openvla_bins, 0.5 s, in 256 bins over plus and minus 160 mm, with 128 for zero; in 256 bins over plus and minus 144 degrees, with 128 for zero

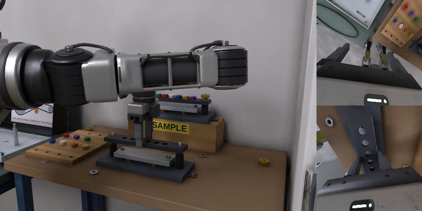R -41 104 853, 0 98 21, 42 -19 89, 48. L -518 -83 891, 0 98 21, 100 1 -9, 110. Base. Camera 347, 0 -98 -21

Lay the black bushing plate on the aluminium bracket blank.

128 137 130 128 128 128 88 128 128 128 128 128 128 255 128 128 128
